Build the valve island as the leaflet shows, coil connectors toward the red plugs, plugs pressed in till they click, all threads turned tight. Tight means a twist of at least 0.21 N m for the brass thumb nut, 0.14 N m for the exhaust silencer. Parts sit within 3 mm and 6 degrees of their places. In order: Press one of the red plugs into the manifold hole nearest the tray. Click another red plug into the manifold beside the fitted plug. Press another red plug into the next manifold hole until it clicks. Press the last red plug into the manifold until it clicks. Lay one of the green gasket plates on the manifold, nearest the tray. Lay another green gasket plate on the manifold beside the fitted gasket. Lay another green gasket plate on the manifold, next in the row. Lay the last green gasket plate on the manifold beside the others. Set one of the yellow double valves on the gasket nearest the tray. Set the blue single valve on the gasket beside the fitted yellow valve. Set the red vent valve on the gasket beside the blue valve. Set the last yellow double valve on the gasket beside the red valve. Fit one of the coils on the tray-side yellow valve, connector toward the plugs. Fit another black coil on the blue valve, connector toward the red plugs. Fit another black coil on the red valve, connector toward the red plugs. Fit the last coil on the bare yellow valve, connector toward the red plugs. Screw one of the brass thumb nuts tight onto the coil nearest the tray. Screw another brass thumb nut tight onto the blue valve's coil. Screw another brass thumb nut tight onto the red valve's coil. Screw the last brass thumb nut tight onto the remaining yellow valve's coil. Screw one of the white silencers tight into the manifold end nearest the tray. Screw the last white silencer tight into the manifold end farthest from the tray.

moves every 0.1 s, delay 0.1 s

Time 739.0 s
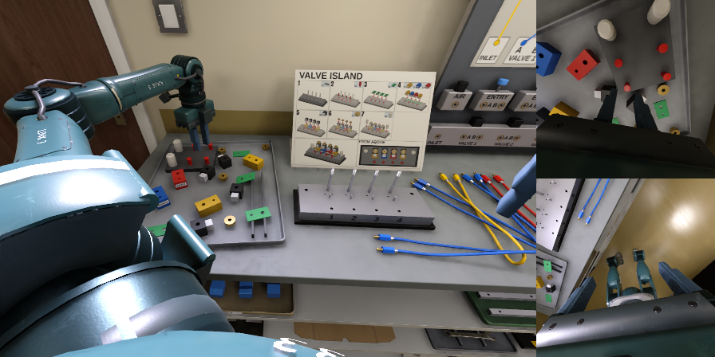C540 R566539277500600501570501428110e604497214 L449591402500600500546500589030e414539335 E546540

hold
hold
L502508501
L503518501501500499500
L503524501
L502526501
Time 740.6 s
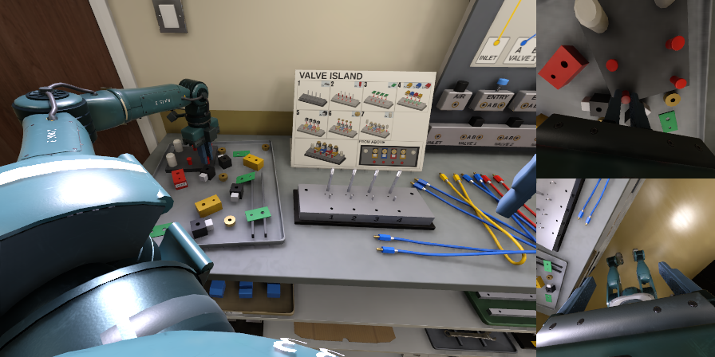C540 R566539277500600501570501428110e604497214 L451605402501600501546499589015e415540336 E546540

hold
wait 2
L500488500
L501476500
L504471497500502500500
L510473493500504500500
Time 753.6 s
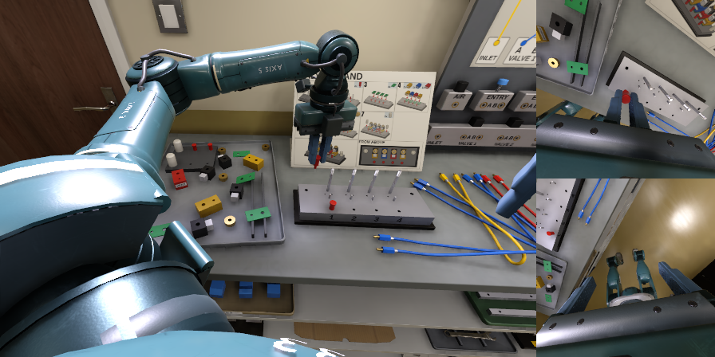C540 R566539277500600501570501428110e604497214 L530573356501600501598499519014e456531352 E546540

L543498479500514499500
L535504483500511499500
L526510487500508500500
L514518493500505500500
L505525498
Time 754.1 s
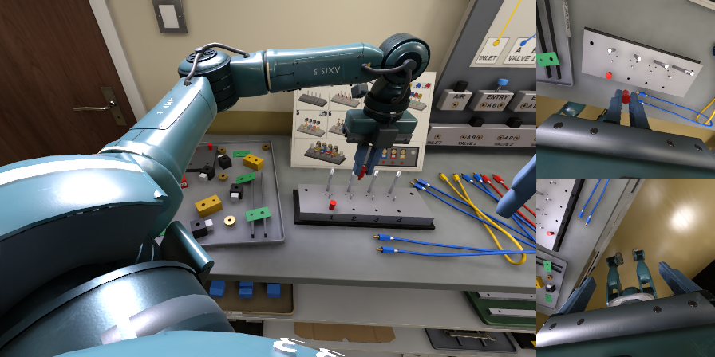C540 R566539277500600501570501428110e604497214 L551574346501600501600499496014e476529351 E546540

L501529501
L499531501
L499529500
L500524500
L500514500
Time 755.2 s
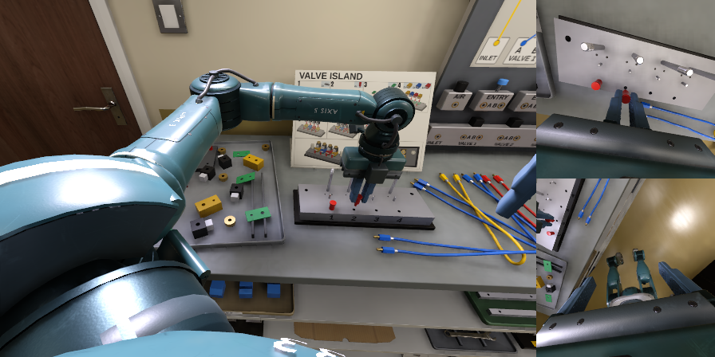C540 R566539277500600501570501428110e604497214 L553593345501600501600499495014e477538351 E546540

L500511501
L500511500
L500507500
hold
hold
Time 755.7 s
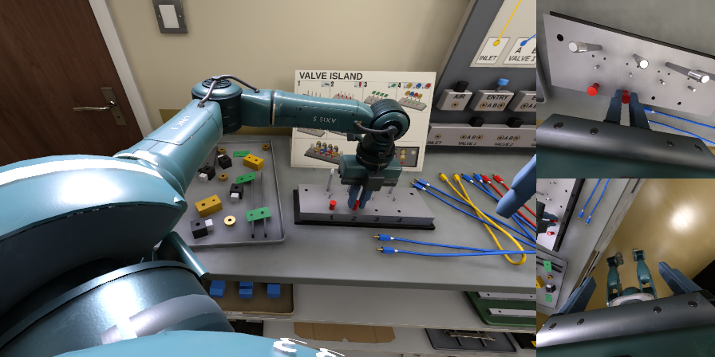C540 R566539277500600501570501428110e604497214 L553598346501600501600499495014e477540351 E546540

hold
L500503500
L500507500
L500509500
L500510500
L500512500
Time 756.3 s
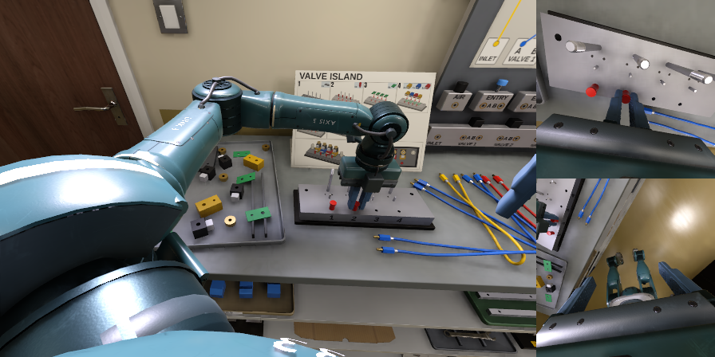C540 R566539277500600501570501428110e605497214 L553599346502600501600498495014e477541352 E546540

L500514500
hold
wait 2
L500508500
L500503500
L500500500
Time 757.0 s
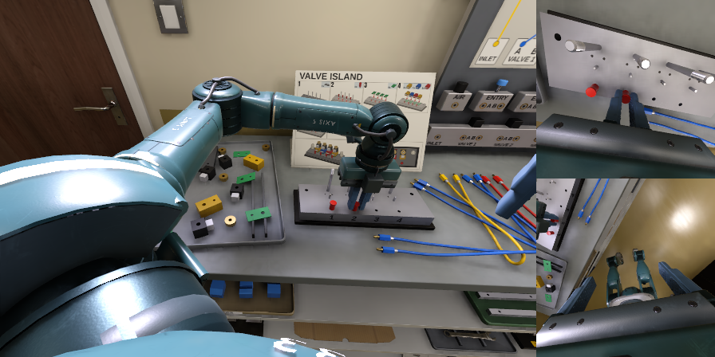C540 R566539277500600501570501428110e605497214 L553599346502600501600498495014e477541351 E546540

L501497500
L501496500
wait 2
L501496500500500500513
hold
L500497500
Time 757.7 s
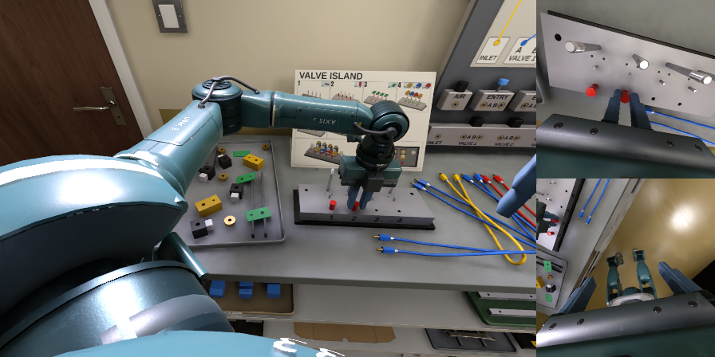C540 R566539277500600501570501428110e604497214 L553598346502600501600498495022e477541351 E546540

hold
hold
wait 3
L500489500
L500475500
L500462500e500479499
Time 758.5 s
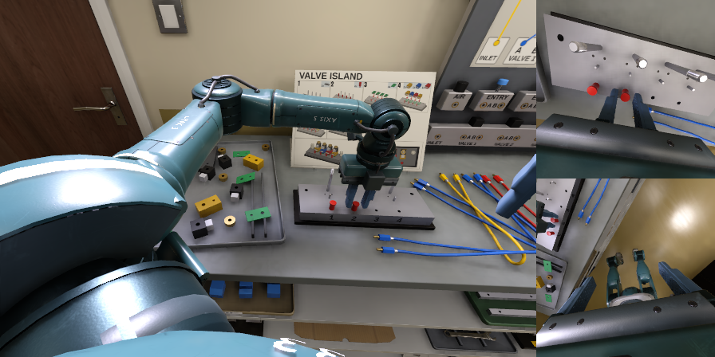C540 R566539277500600501570501428110e604497214 L553596346501600501600499495027e477540351 E546540

L499457500e498479499
L495462503500498500500e497483499
L489473508500495500503
L477485517500491500500
L466493526500486500500
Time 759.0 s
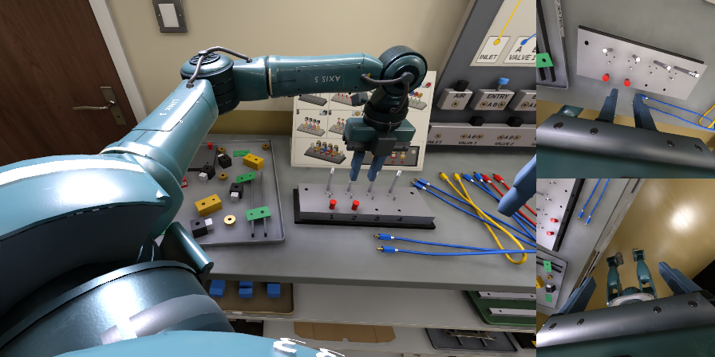C540 R566538277500600501570501428110e604497214 L550576347502600501600498498030e475530351 E546540

L459501531500483500500
L457506532500482500500
L456508532500482501500
L456508532500482501500
L457508532500482500500
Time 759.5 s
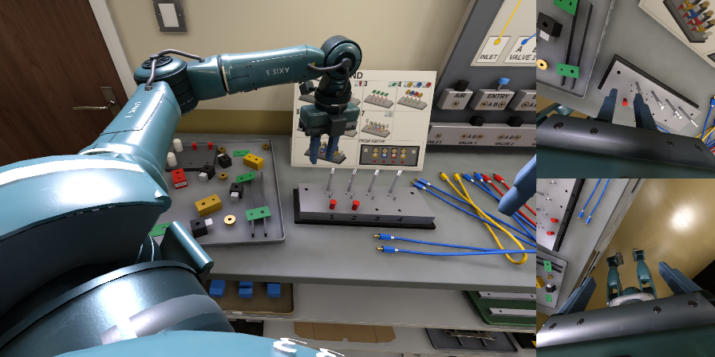C540 R566538277500600501570501428110e604497214 L529576363502600501596498528030e454532352 E546540

L457509533500482500500e467503493
L456508533500482500500
L457508533500482500500
L457508532500482500500
L456508533500482501500
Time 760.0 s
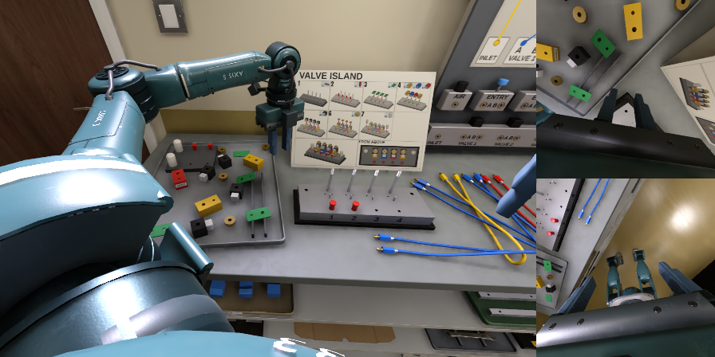C540 R566539277500600501570501428110e604497214 L505581381502600501581498559030e437535348 E546540

L456508533500482501500
L457508532501482500500
L457508532501482500500
L456508533500482500500
L457508533500482500500
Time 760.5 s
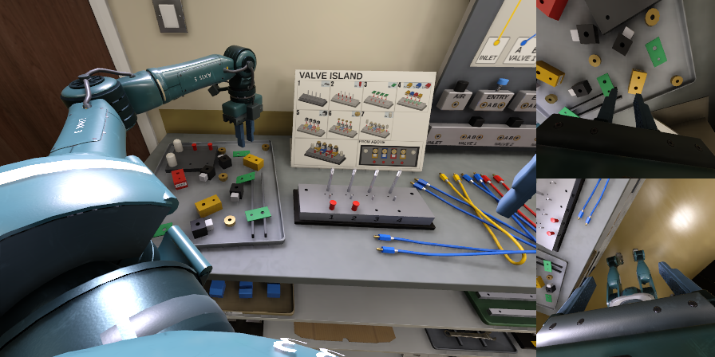C540 R566539277500600501570501428110e604497214 L481586399502600501556498583030e428538344 E546540

L457508532500482500500
L458509531500483501500
L460509531501483501500e513499505
L465511527501485500500e516499508
L472513522501488500500
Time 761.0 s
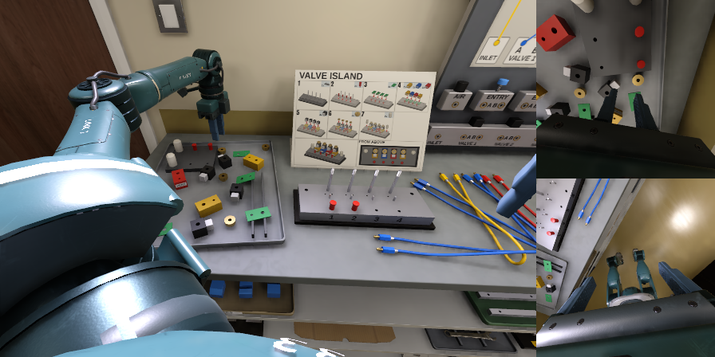C540 R566539277500600501570501428110e604497214 L458591417501600501525499597030e431539346 E546540

L483515514501493501500
L494514506
L499509502
L500503500500500500500
hold
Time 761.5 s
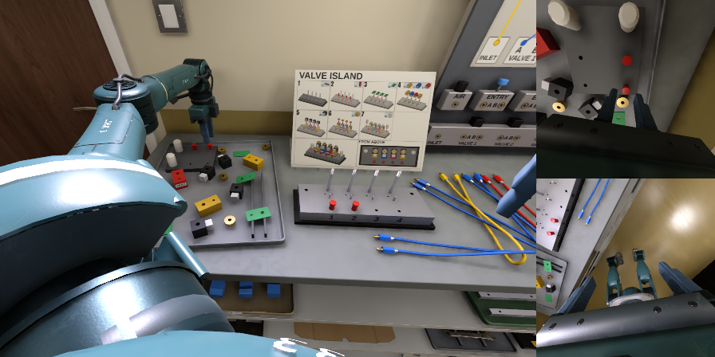C540 R566539277500600501570501428110e604497214 L449597423501600501514499599030e437540348 E546540

hold
hold
L500509501
L500517501
L501518501
L501514500
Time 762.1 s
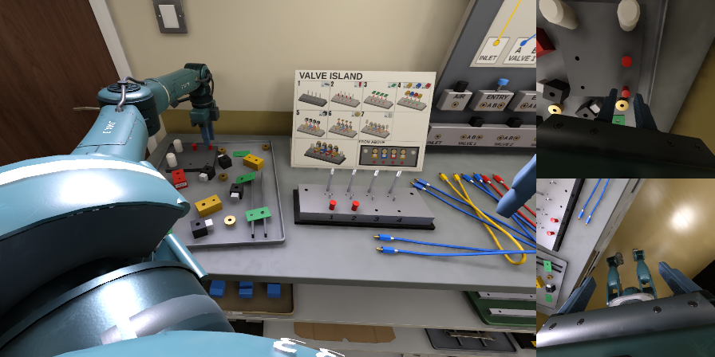C540 R566539277500600501570501428110e604497214 L450601423501600501513499599030e438542348 E546540

L500509500
L499503500
hold
L500499500500500500470
hold
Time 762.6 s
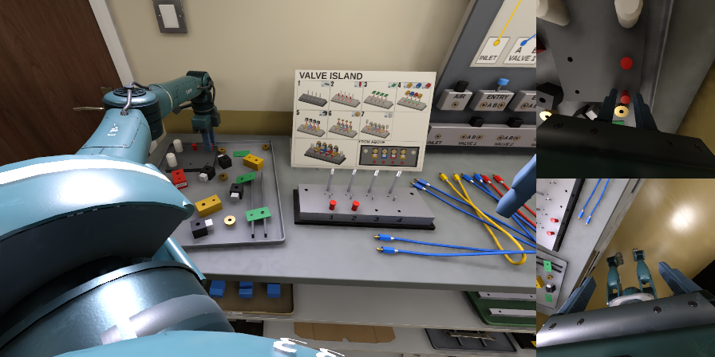C540 R566539277500600501570501428110e604497214 L450605424501600501514499599030e439543349 E546540

L500500500
hold
hold
hold
L500489500
L501477500
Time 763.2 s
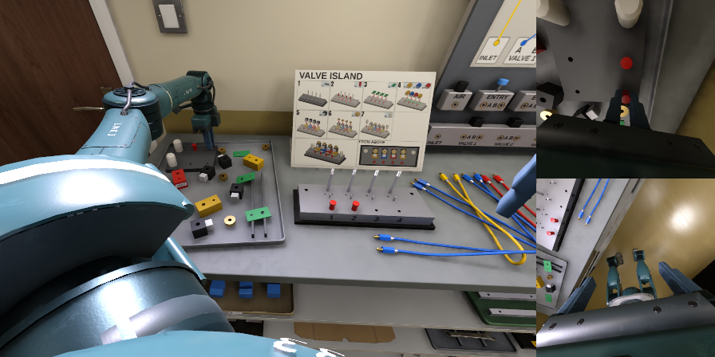C540 R566539277500600501570501428110e604497214 L450605424501600501514499599014e439543349 E546540

L504470497500501500500
L509471493500503500500
L521474486500508500500
L533479478500512500500
L540484473500515500500
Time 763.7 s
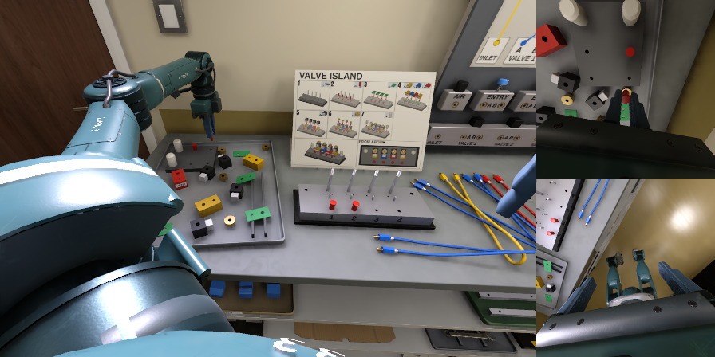C540 R566539277500600501570501428110e604497214 L455591420501600502520498598014e434538347 E546540

L543488471499516500500
L545491471499516500500
L545492470499516500500
L545491470500516500500e506494502
L545491470500516500500
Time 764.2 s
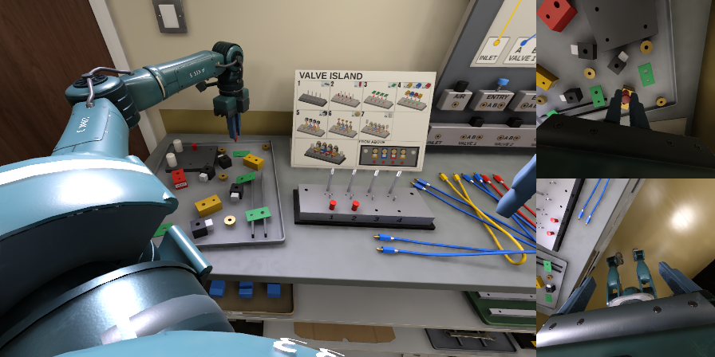C540 R566539277500600501570501428110e604497214 L478584405501600502547498588014e430537345 E546540

L545491470499517499500
L544492471499517499500
L544492471499516500500
L545492470500516500500
L545492470500516500500
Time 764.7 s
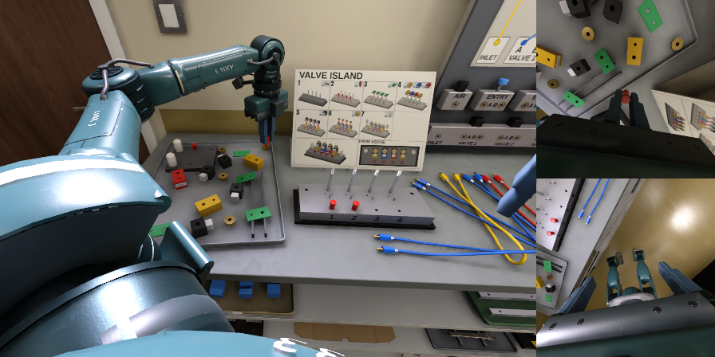C540 R566538277500600501570501428110e604497214 L502579388501600501572498570014e438534348 E546540

L544491470500516500500
L544491471499516500500
L545491471499516500500e532491504
L545491471500516500500
L544491471500516499500
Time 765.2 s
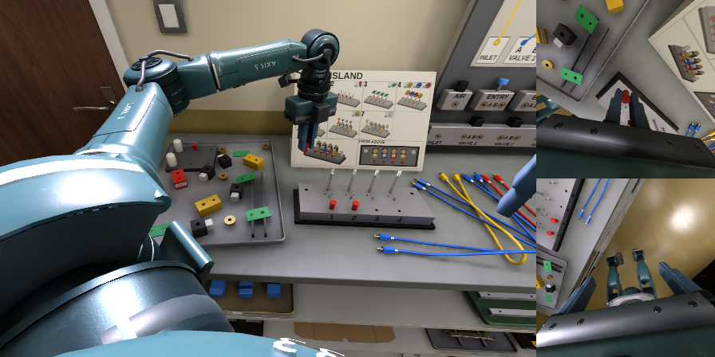C540 R566538277500600501570501428110e604497214 L526574372501600501589499545014e454531351 E546540

L544491470500517499500
L544492470500517500500
L544492471500516500500
L544492471500515500500
L541496473500515499500
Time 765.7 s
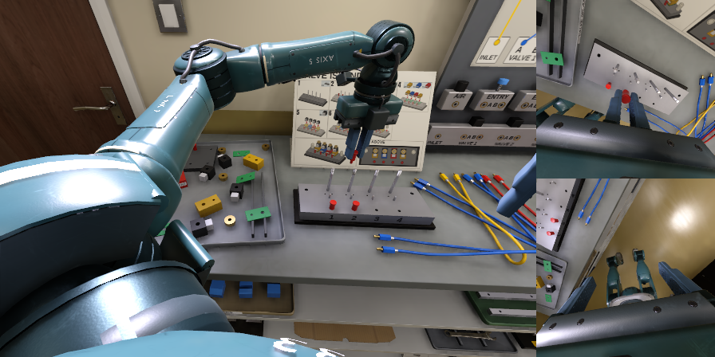C540 R566538277500600501570501428110e604497214 L550569356501600501599499515014e476528351 E546540

L535501477500513499500
L524509484500509500500
L513515492500505500500
L504524497
L501531499
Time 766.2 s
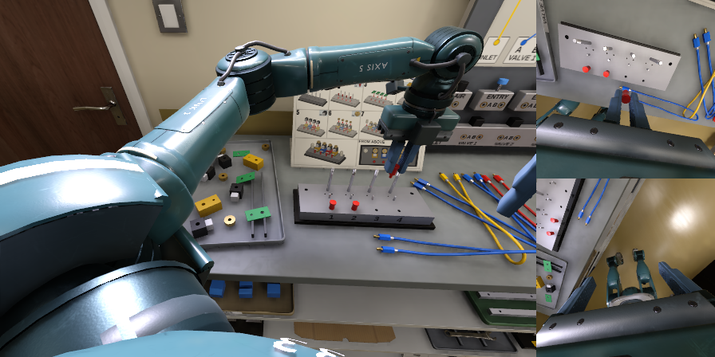C540 R566538277500600501570501428110e604497214 L566572345501600501600499495014e491528346 E546540

L500533500e498511502
L500532501
L499529500
L499524500
L500514500
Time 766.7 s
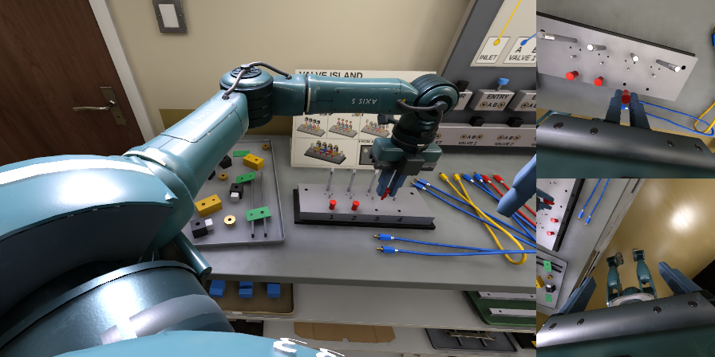C540 R566538277500600501570501428110e604497214 L566588345501600501600499495014e491535347 E546540

hold
hold
L500500500
L500501500
L499505499
L498509499
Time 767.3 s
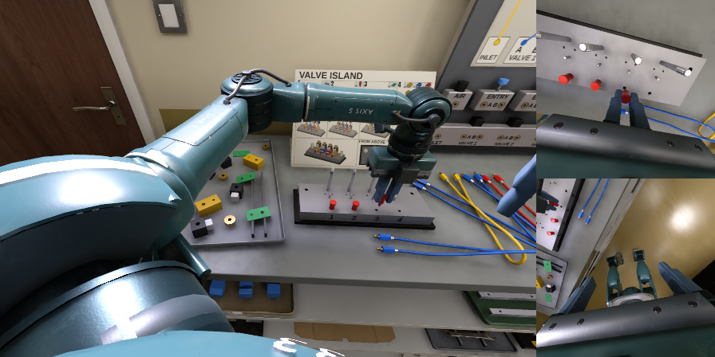C540 R566538277500600501570501428110e604497214 L567592345501600501600499495014e491537347 E546540

L499511499
L500510500
L500507500
hold
hold
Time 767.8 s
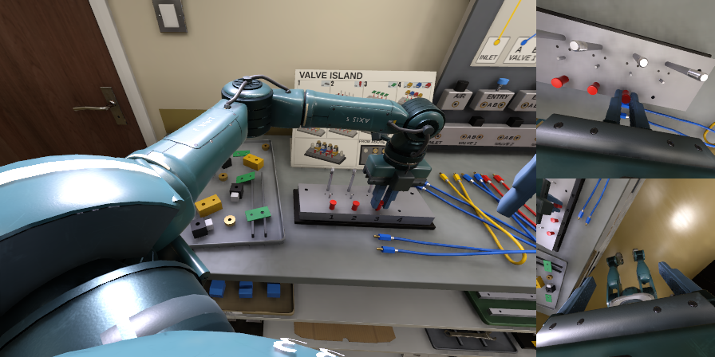C540 R566538277500600501570501428110e604497214 L566597345501600501600499495014e490539348 E546540

hold
L500503500
L500507500
L500509500
L500510500
L500512500
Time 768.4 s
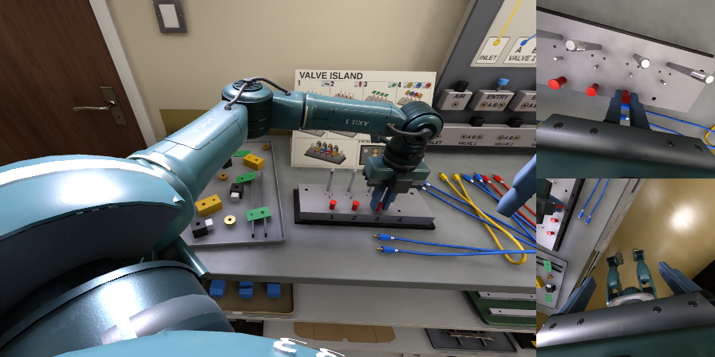C540 R566538277500600501570501428110e605497214 L566598345502600501600499495014e490540348 E546540

L500513500
hold
L500513500499500500500
hold
hold
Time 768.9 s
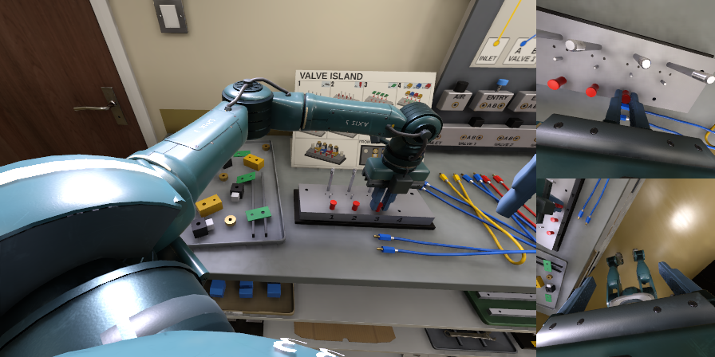C540 R566538277500600501570501428110e605497214 L566598345502600501600498495014e491540348 E546540

L500508500
L500503500
L500500500
L500497500
L500496500
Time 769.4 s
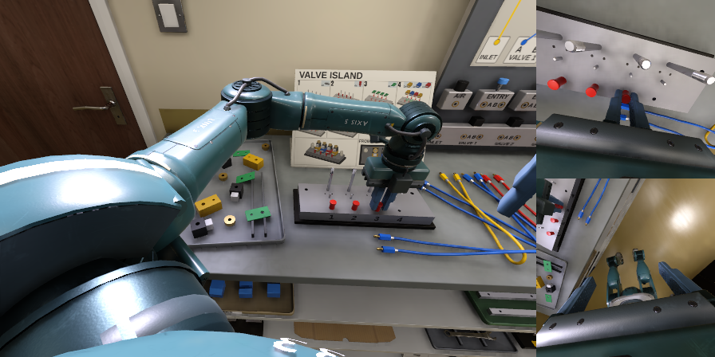C540 R566538277500600501570501428110e604497214 L566598345502600501600498495014e490540348 E546540

hold
hold
L500496500500500500513
hold
hold
hold
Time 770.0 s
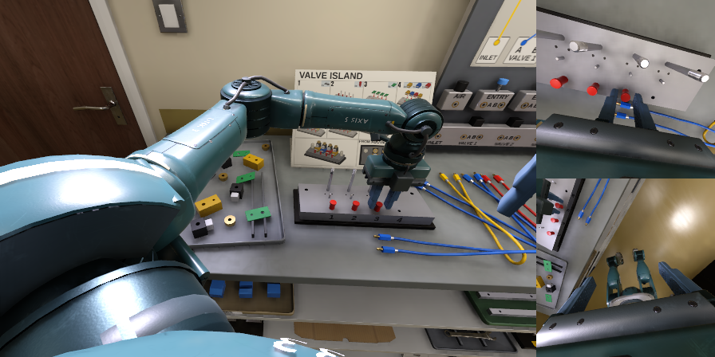C540 R566538277500600501570501428110e604497214 L566597345502600501600498495027e490540348 E546540

hold
L500501499
hold
hold
hold
L500488500
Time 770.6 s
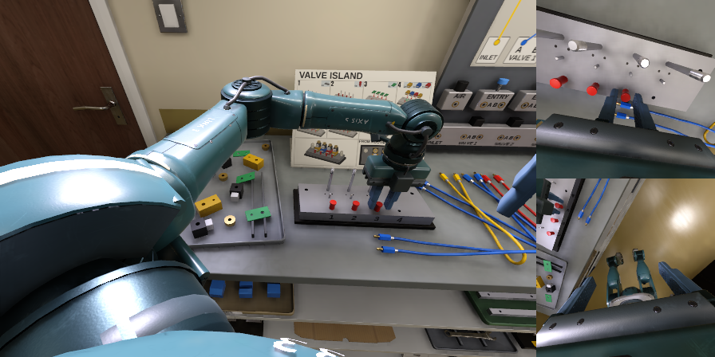C540 R566538277500600501570501428110e604497214 L566597345502600501600498495027e490540348 E546540

L500475500
L500463500
L499458501
L495463504500496500500
L488473507500491500503
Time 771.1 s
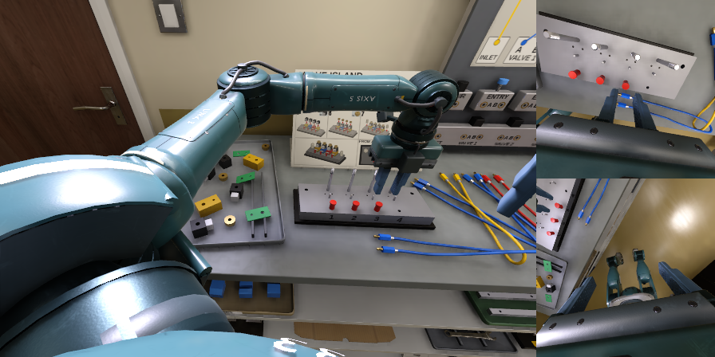C540 R566538277500600501570501428110e604497214 L566583345502600501600498495027e490533348 E546540

L474485515500482501500
L463492522500474501500
L456499526500469500500
L454503527500468500500
L454505528499467500500e455501504
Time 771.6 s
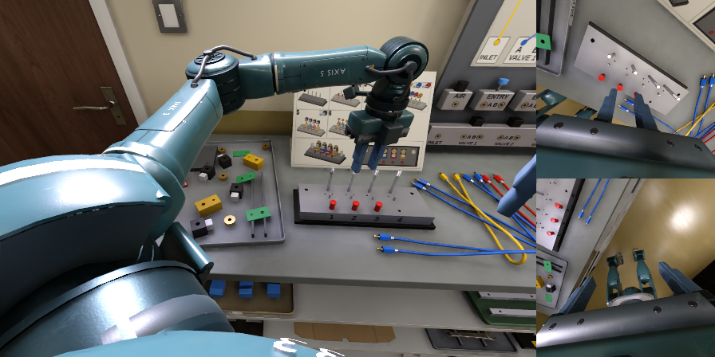C540 R566538277500600501570501428110e604497214 L551575354502600501595498532030e475530351 E546540

L454505528499467500500
L454505527500467500500
L453506527500467501500
L453506527500467501500
L454506527500467501500
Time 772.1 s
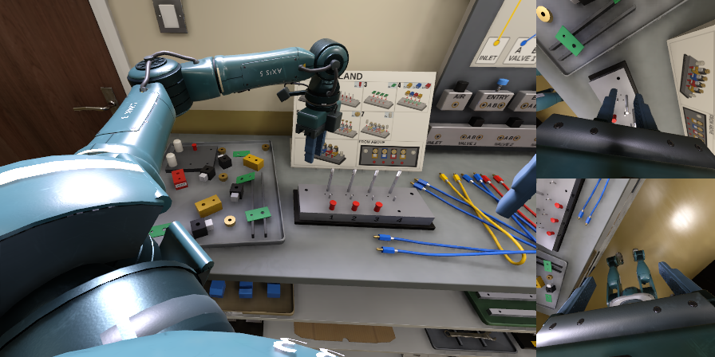C540 R566539277500600501570501428110e604497214 L525578369502600501558498582030e451533351 E546540

L454506528500467500500
L454505528500467500500
L454505527500467500500
L453505527500467501500
L453505528500467501500
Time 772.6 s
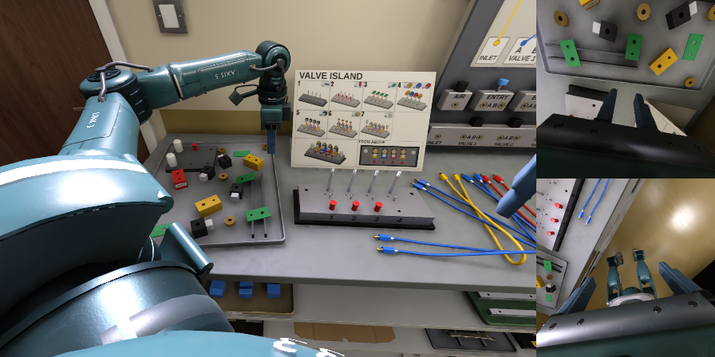C540 R566539277500600501570501428110e604497214 L500581384502600500498500600030e434536347 E546540

L454506528500467500500
L454506527501467500500
L454505527501467501500
L454505527500467501500
L454506528500468500500
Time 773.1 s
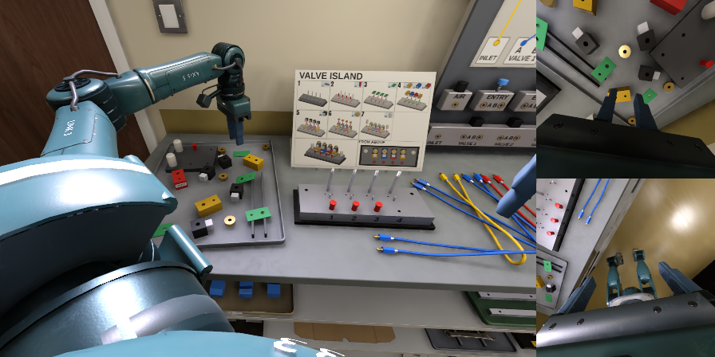C540 R566539277500600501570501428110e604497214 L474584399501600501439500579030e424538342 E546540

L454506528500468500500
L453505527500467500500e503497501
L455506526500468501500
L457507526501469501500
L463509523501473501500
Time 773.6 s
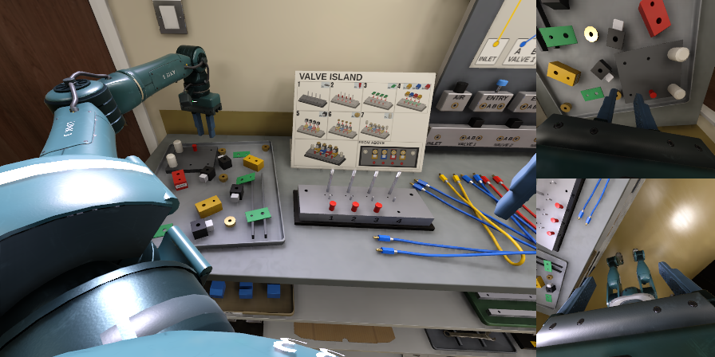C540 R566539277500600501570501428110e605498214 L449588414502600500404502529030e425538343 E546540

L471511519500479500500
L483513512500487500500
L494514505501495501500
L499509502
hold
